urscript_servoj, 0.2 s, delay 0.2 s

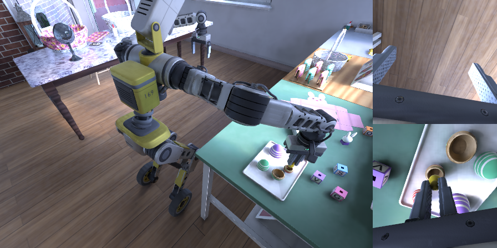R joints 57 123 -86 94 107 -65 -64, 144 -636 67, 0 1 -100, -54 84 1, 12. L joints 99 23 -87 78 97 -98 56, 505 99 194, 0 0 -100, 0 100 0, 110. Torso joints 298. Base. Camera -409 -605 652, 53 50 -69, 66 -75 -4
servoj([0.9862, 2.1451, -1.4986, 1.6488, 1.8758, -1.1379, -1.1210]) # right
rq_move(227) # right
servoj([1.7354, 0.4087, -1.5198, 1.3628, 1.6958, -1.7146, 0.9691]) # left
rq_move(0) # left
set_torso([0.298])
set_base([0.000, 0.000, 0.0000])

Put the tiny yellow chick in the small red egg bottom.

servoj([0.9908, 2.1026, -1.5760, 1.6294, 1.8668, -1.0621, -1.1195]) # right
rq_move(199) # right
set_base([0.000, 0.000, -0.0001])
